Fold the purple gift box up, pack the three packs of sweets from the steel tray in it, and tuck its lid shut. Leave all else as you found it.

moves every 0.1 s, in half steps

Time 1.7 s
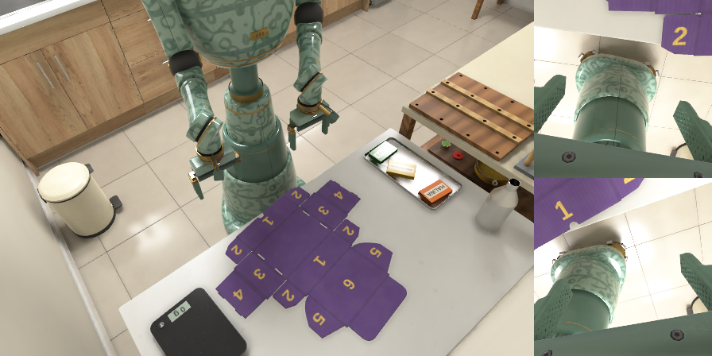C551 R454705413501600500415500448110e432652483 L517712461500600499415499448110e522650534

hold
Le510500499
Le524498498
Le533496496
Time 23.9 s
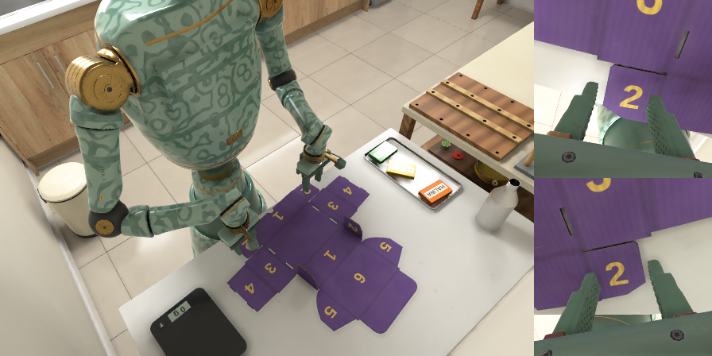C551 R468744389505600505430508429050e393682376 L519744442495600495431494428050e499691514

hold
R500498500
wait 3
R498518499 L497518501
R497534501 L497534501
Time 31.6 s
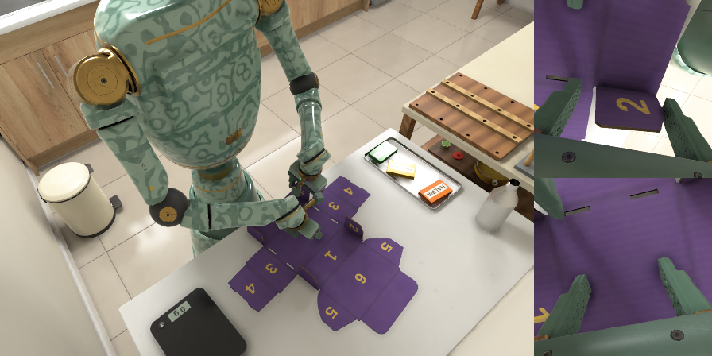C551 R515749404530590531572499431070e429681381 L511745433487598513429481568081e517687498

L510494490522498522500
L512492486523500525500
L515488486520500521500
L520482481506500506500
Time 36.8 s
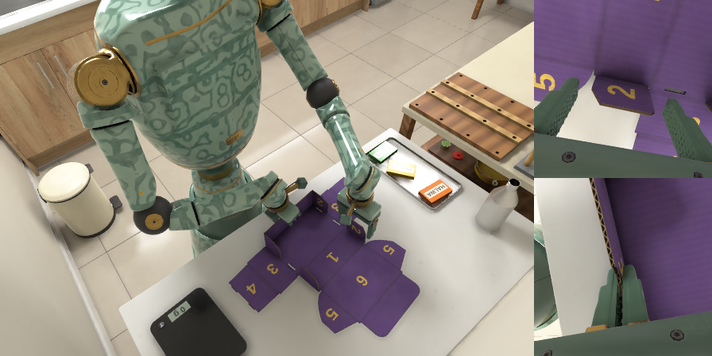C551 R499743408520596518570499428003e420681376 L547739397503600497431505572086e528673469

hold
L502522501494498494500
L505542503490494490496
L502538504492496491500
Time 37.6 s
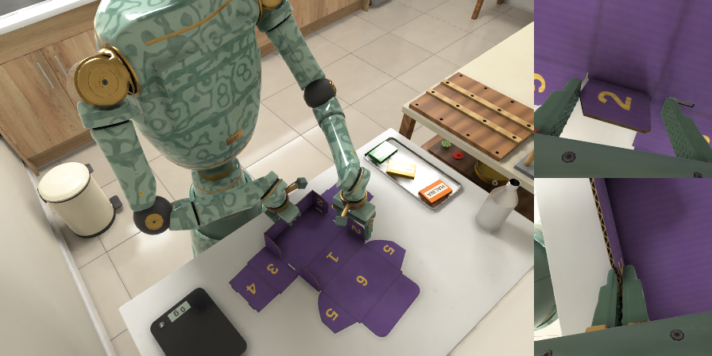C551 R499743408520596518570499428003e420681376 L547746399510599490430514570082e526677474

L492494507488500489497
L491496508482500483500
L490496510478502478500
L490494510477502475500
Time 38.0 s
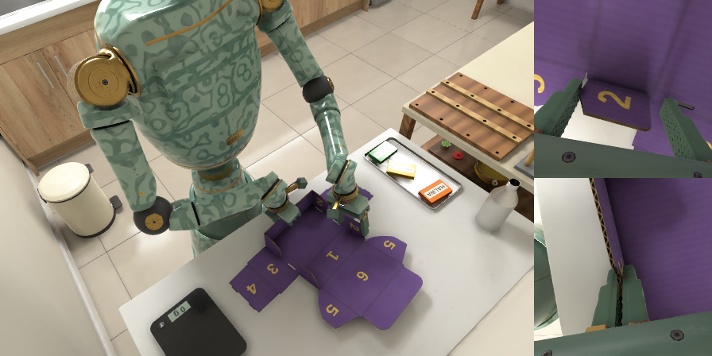C551 R499743409519596518570500429003e420681376 L546744400523595478433532567080e526681484

L485490510480500479500
L480486514494500494500
L477482519510500510496
L475480523523500525500
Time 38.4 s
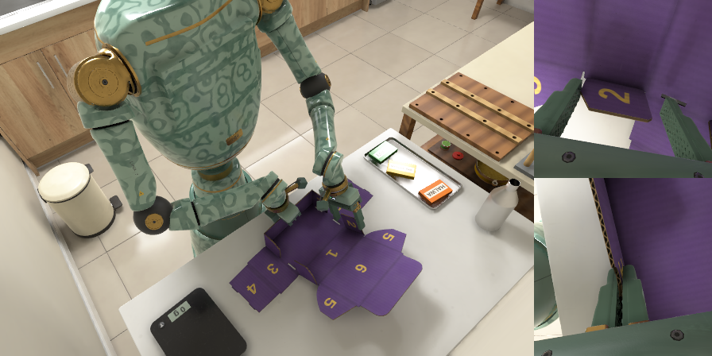C551 R499743409519596518570500429003e420681376 L543740402529591472435541564077e525683490

L472480525529500530500
L472480525532502532500
L472482525532502532500
L471486527530500531500
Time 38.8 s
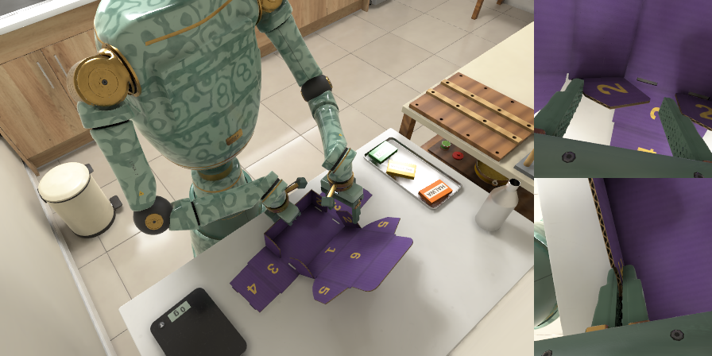C551 R499743409519596519570500429003e420681376 L539735406512599488430517570077e525681484

L470490529528500528500
L469498530522500522500
L470506531514500512497
L472514528506500506500
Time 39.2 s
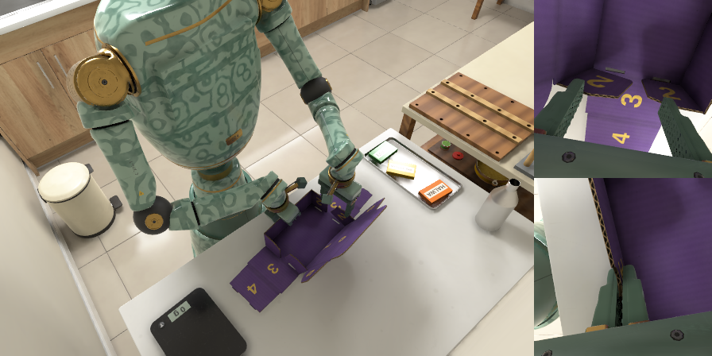C551 R499743409519596519570500429003e420681376 L533731412497600504429495570074e524681481

L477520524500500500492
L484524516498500496500
L491522508496500495500
L495520504498502499500
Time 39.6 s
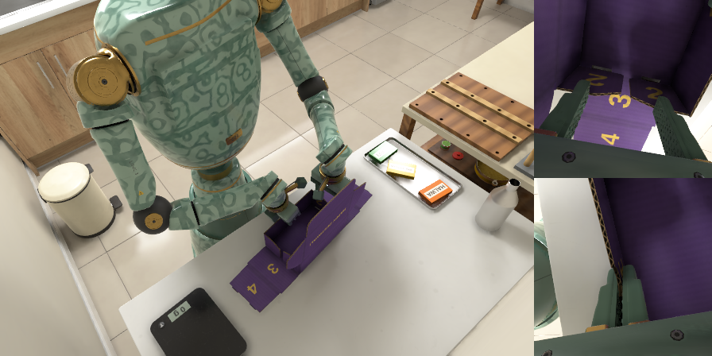C551 R499743409519596518570499429003e420681376 L529733415501600500428501570065e522683487

L498516503501502503500
L499516502
hold
R502512497502504501527
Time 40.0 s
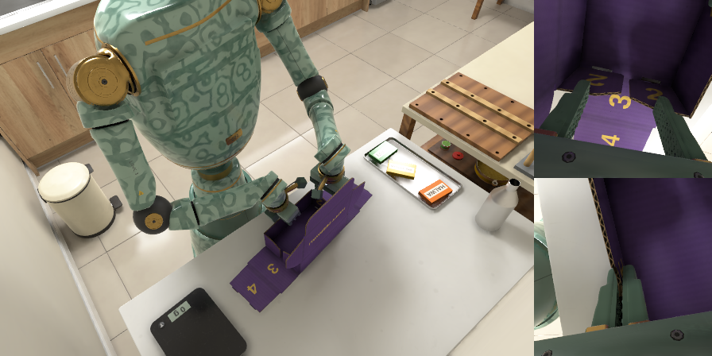C551 R499743409519596518570499429003e420681376 L529733415501600499429502570065e522683488

R500508496502502501500
R502494497500498500515
R502456497
R500422496500504500503
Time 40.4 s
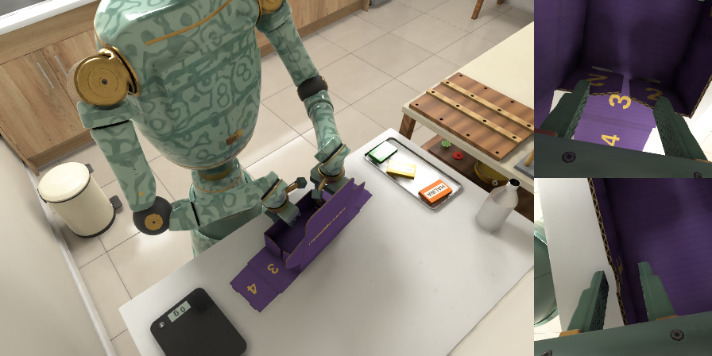C551 R499741408519596518571500430032e420680375 L529733415501600499429502570065e522684488

R497414477499532502500
R493426457498562503500
R485456441499586506500
R482484430499602506504e467510504
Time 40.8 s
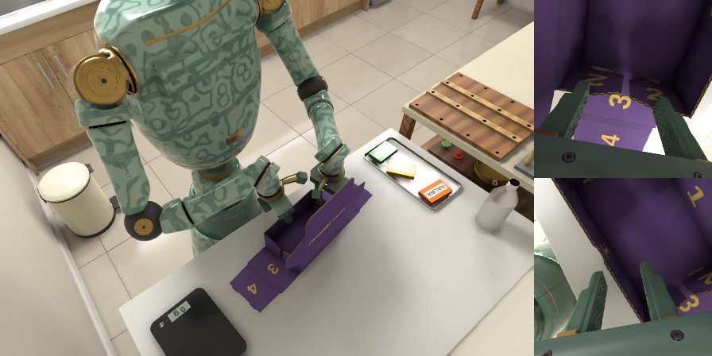C551 R497726400523597509538500407035e417678370 L529733415501600499429502570065e522683488

R482500427497606505500
R480504426497606505500
R484514427497606501500
R492532429496600495500
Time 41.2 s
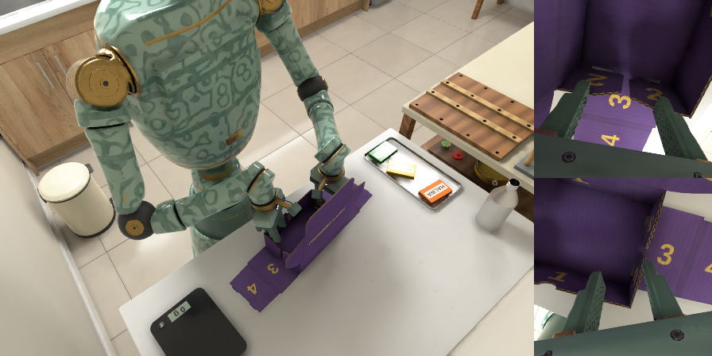C551 R493726387521598493471499404039e412681373 L529733415501600499429502570065e522684488

R505566447494576490500
R515596470494546487500
R512596486494520490500
R505578496
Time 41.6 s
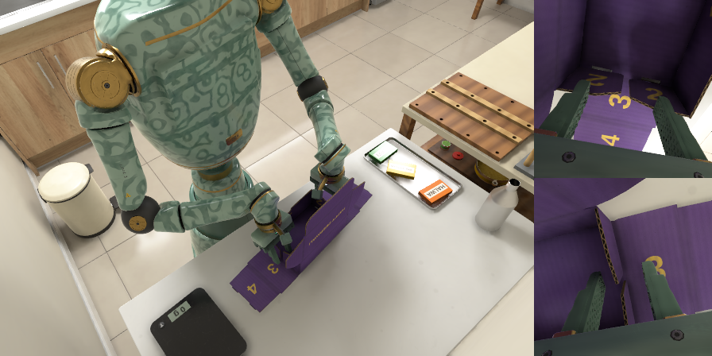C551 R495743377521595479429500430039e411684379 L529733415501600499429502570065e522684488

R502544501
R502516501500498500461
hold
hold
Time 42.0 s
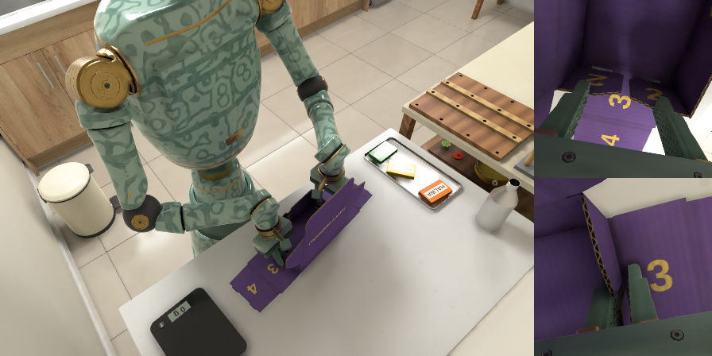C551 R495749377522595479429500429003e412685380 L529733415501600499429502570065e522684488

hold
R499504497
R499510497
R499518497 L499514502
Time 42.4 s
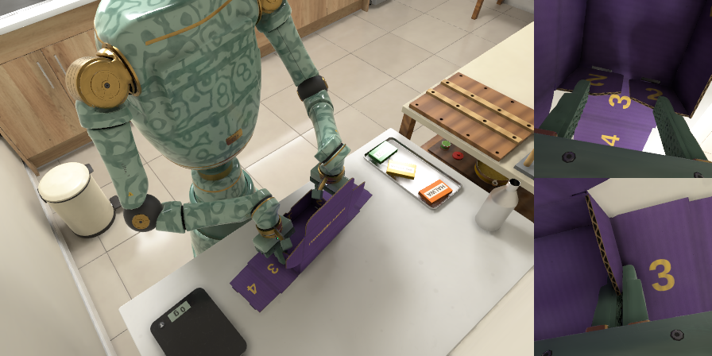C551 R495749378522595479430500429003e412685380 L529733415501600499429502570066e522683488

R498520496 L499504502
R498520496 L501490503503498502497
L508466514502486501500
L519450532502468501492
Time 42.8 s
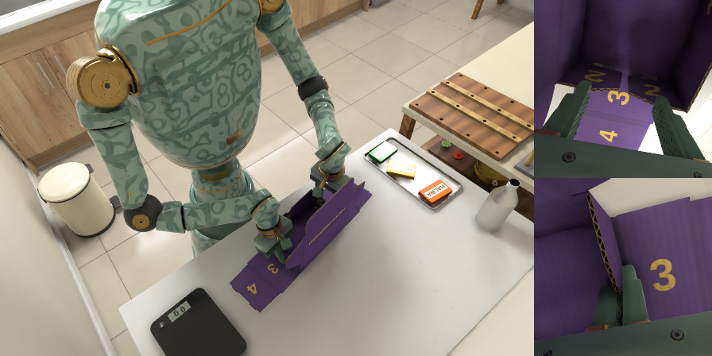C551 R495749378522595479430501429003e412685380 L530730417501600500426501567063e523683488

L534462557501440503500
L549486579500416500491e501506567
L558502584500404500500e496506571
L564510578501402498489e495504562
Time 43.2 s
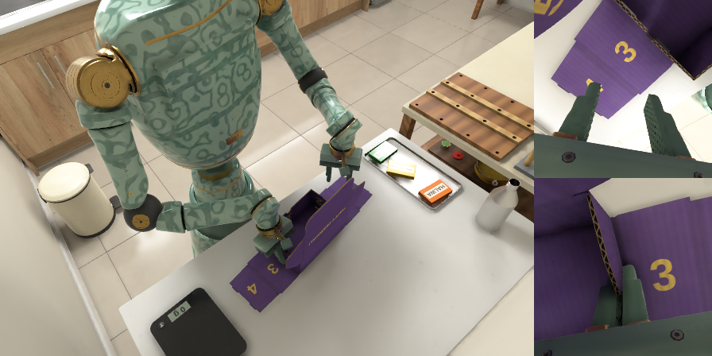C551 R495749378522595479430500429002e412685380 L539725432500600499402500518046e523684501

L568520567502404497500e492502546
L570530559502404497488
L572540555502404497500
L567548548502414497493
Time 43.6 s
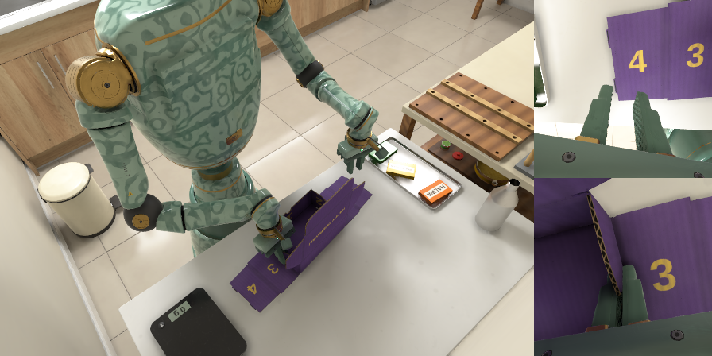C551 R495749378522595479430501429002e412685380 L554732445502600501414502448023e522685509

L548556525502446497500
L526558503501478498500
L510538494501496498500
hold
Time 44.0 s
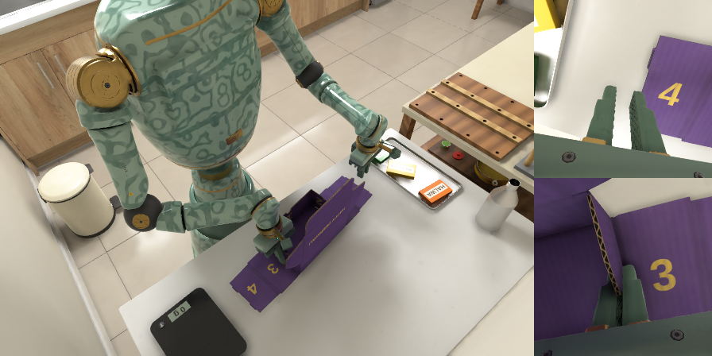C551 R495749378522595479430500429002e412685380 L561742449502600503430503428016e521685509

hold
hold
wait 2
L502500497
L500500496
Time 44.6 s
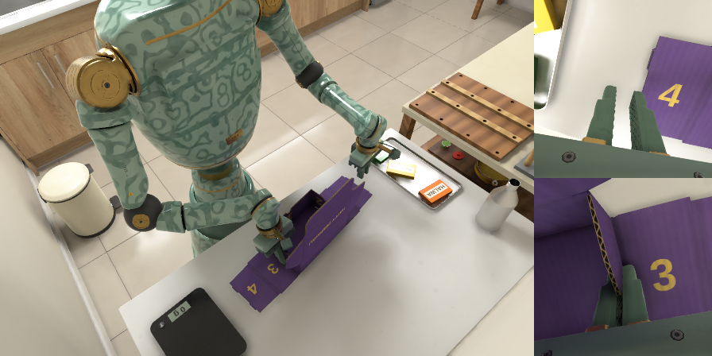C551 R495749378522595479430501429002e412685380 L561742448503600503430504429016e521685508

L500500496
hold
hold
L504526500
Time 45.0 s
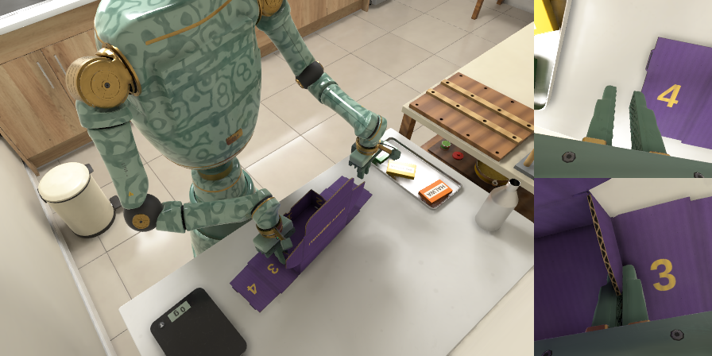C551 R495749378522595479430501429002e412685380 L561742448503600503430504429016e521685508

L506548501
L504546500
L499530497
L493514492
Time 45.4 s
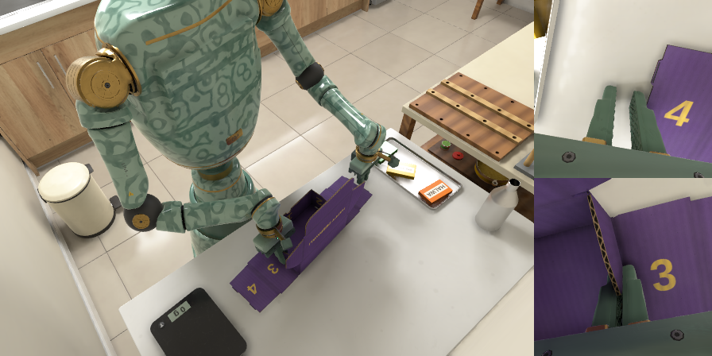C551 R495749378522595479430500429002e412685380 L561751448503600503430504429016e521685507

L487504486
L486502485
L487500486
L487498486
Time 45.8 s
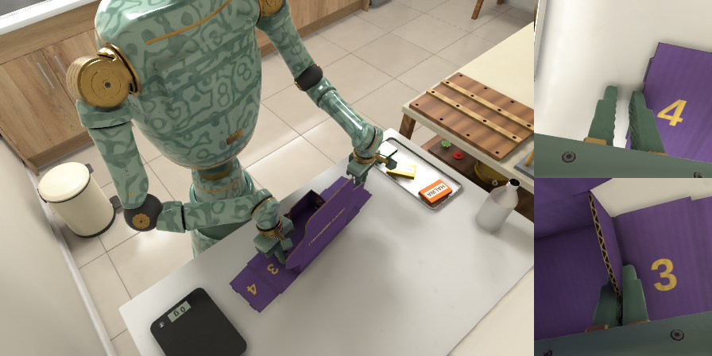C551 R495749377522595479430500429003e412685380 L560751447504600504430505429014e520686506

L489496487
L491490488
L490486490
L491484488
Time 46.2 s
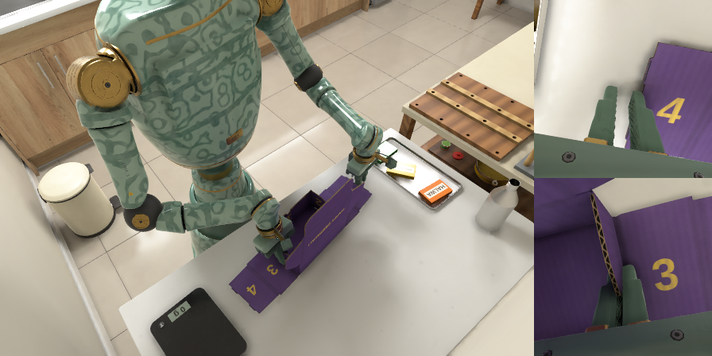C551 R495749377522595479430500429003e412685380 L559749446504600504430506429014e520686505

L489482487
L487480486494500506500
L487480486490500510500
L486482485483500518500
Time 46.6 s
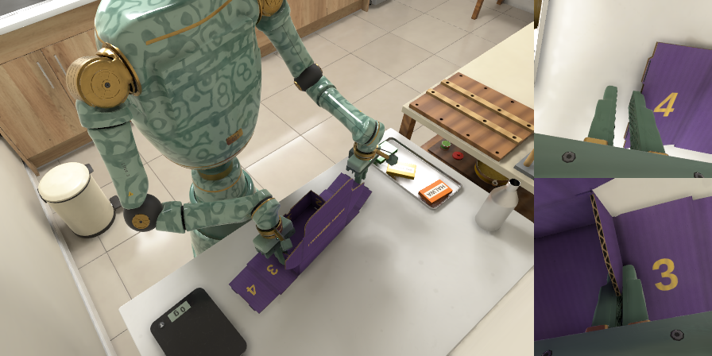C551 R495749377522595479430500429003e412685380 L558744445500600500430500429014e520686506

L484482484473500526500
L481484480467500534500
L478486478461500540500
L475488474456500544500
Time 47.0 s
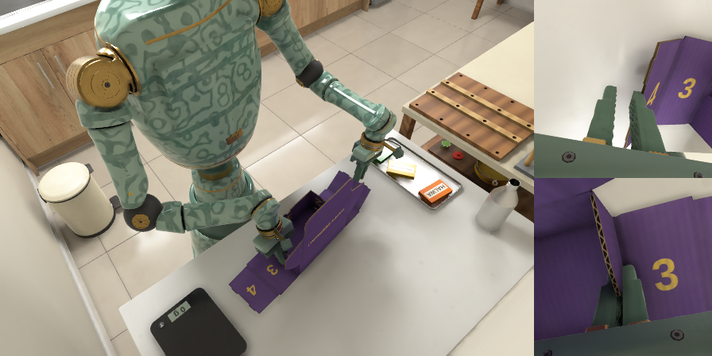C551 R495749377522595479430500429003e412685380 L555741442476594476434466433015e521685510

L478490474456500541517
L482486476457500531500
L484482475462502515530e479510500
L485480470467502502500
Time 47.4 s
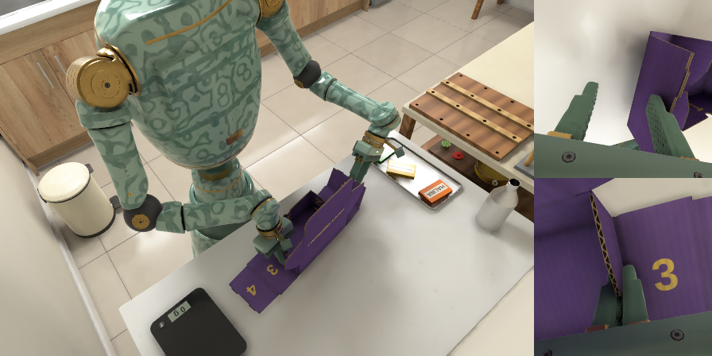C551 R495749377522595479430500429003e412685380 L551737437460577451442437449050e520686510

L484480463469502494516
L483486458471502490500
L480490454473502487510
L476492449478502485500
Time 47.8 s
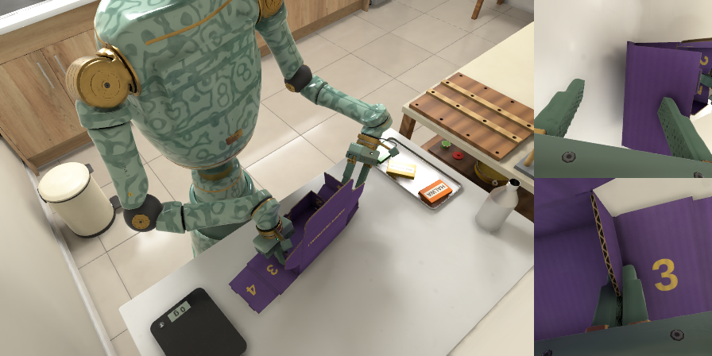C551 R495749377522595479429500429003e412685380 L547734429464568436436432464076e512688510

L472496449484500484500
L468498447486500485500e451516477
L467498449487500486494e450514474
L465498452490498490500
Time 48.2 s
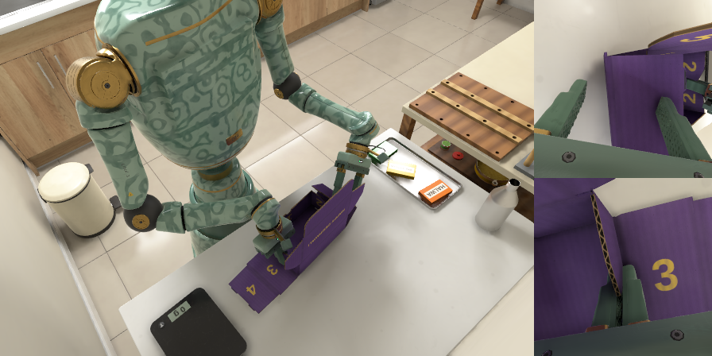C551 R495749377522595479429500429002e412685380 L540733418471564429429436471070e503691505

L466498460493498492490
L465502464497498494500
L465506468502498497496
L469510473508496493500
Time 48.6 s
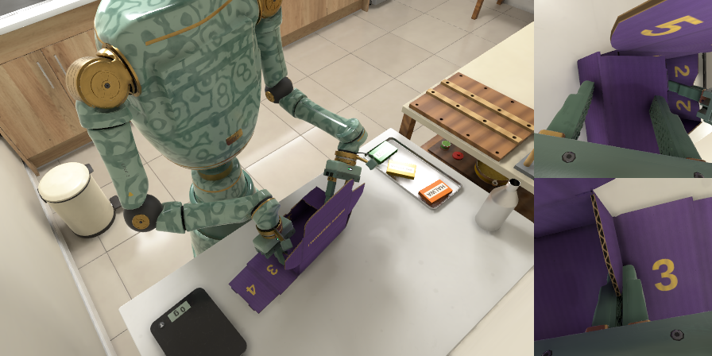C551 R495749377522595479429500429002e412685380 L533733411475564428427438470058e496693502

L472514480513492489494
L477522492520488481500
L484530504527482474494e439500490
L489536503531478470500e443498483
